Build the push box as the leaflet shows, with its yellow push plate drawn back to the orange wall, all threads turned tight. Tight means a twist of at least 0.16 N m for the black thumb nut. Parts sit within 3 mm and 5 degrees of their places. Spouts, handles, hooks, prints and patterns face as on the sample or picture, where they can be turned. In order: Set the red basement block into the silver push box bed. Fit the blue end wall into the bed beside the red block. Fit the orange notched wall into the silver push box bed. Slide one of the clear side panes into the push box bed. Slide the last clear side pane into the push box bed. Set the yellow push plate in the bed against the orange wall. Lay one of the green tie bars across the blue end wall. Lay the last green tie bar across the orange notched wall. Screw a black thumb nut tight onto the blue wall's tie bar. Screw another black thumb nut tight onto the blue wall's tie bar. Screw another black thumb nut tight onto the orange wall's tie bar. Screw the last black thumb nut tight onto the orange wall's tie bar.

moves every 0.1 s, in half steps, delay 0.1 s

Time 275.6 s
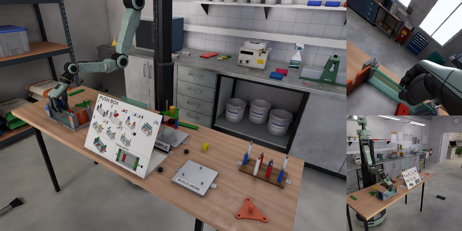C530 R333662544496600495446494416003t519545649i531568650m508568650r487552567e407610637

Rt500499500i500501500m500501500
Ri500502500m500502500
Rt500497500i500503500m500503500
hold
Rt500497500i500502500m500502500r500498505
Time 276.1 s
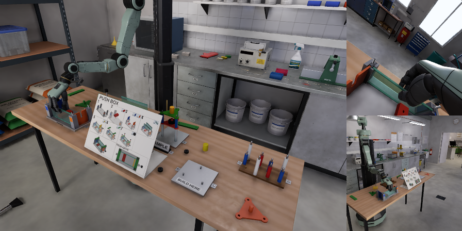C530 R333661544496600495446494416008t519543649i531570650m508571650r487552567e407610637

R500498500r500499506
R500480500t500496500i500503500m500503500r500499506
R506460504i500503500r500499506
R532448514r500499505
